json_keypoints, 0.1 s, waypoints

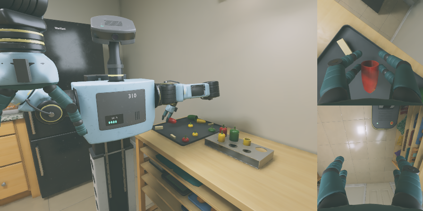R 380 -250 1220, 0 0 -100, 0 100 0, 112, tips 19 -66 131, 19 66 131, -19 66 131, -19 -66 131. L -288 487 936, -44 -11 -89, -57 80 19, 34, tips 19 26 131, 19 -25 131, -19 -28 132, -19 27 132. Base. Camera 717 -216 1330, -82 52 -23, 54 84 -1
{"right": {"points": [379.7, -249.6, 1339.5, 379.7, -315.4, 1219.5, 379.7, -183.7, 1219.5], "thumb": [18.6, -65.8, 131.2], "index": [18.6, 65.7, 131.2], "middle": [-18.6, 65.7, 131.2], "ring": [-18.6, -65.7, 131.2]}, "left": {"points": [-235.0, 499.6, 1043.1, -303.4, 508.5, 941.2, -272.3, 465.1, 931.0], "thumb": [18.6, 25.5, 131.2], "index": [18.6, -25.1, 130.8], "middle": [-18.6, -27.7, 131.7], "ring": [-18.6, 26.9, 131.5]}, "base": [0.0, 0.0, 0.000]}

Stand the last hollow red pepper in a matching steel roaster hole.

{"right": {"points": [381.4, -249.8, 1339.0, 381.4, -315.4, 1218.9, 381.4, -183.7, 1219.1]}, "left": {"points": [-118.9, 509.1, 1074.4, -200.0, 526.3, 983.4, -177.2, 478.3, 970.4], "thumb": [18.6, 25.6, 130.9], "index": [18.6, -25.4, 130.9], "middle": [-18.6, -18.5, 129.6], "ring": [-18.6, 19.9, 129.8]}}
